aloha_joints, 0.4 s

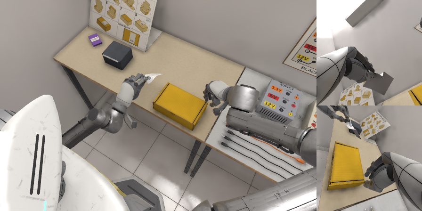R joints 93 61 -118 115 43 -14 53, 617 -130 954, 4 3 -100, 57 82 5, 12, tips 16 37 134, 24 64 136, 6 65 135, -11 65 131. L joints -10 18 -25 134 113 32 -112, 547 159 974, 94 4 -33, -33 -1 -94, 0, tips 18 -46 134, 25 -58 135, 7 -54 135, -11 -47 60. Torso joints 755. Base. Camera 122 -209 1751, 40 28 -88, 55 -84 -2
[-0.174, 0.314, -0.431, 2.341, 1.967, 0.563, -1.957, 0.00, 0.018, -0.046, 0.134, 0.025, -0.058, 0.135, 0.007, -0.054, 0.135, -0.011, -0.047, 0.060, 1.621, 1.068, -2.062, 2.016, 0.751, -0.249, 0.923, 0.11, 0.016, 0.037, 0.134, 0.024, 0.064, 0.136, 0.006, 0.065, 0.135, -0.011, 0.065, 0.131, 0.755, 0.000, 0.000, 0.000]

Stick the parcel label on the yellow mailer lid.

[-0.065, 0.205, -0.652, 2.285, 1.878, 0.721, -2.049, 0.00, 0.015, -0.061, 0.128, 0.023, -0.049, 0.132, 0.006, -0.049, 0.132, -0.011, -0.047, 0.060, 1.617, 1.067, -2.060, 2.014, 0.749, -0.249, 0.924, 0.12, 0.017, 0.036, 0.135, 0.024, 0.064, 0.136, 0.006, 0.065, 0.136, -0.011, 0.065, 0.131, 0.755, 0.000, 0.000, 0.000]
